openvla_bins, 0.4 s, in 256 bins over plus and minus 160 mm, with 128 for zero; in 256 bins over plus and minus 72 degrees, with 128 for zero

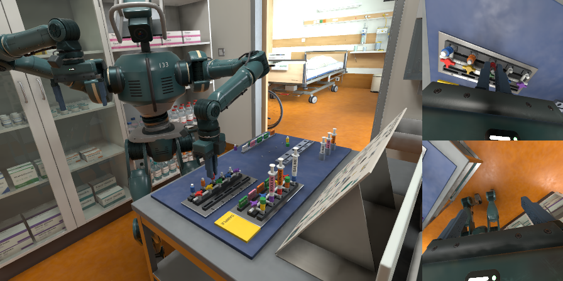R -393 -113 769, 7 93 37, -97 15 -19, 110. L 3 103 802, 7 93 37, 58 -34 74, 12. Base. Camera 465, -7 -93 -37

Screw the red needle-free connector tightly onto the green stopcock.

128 128 128 128 128 128 255 128 128 128 134 204 158 23 128 128 128
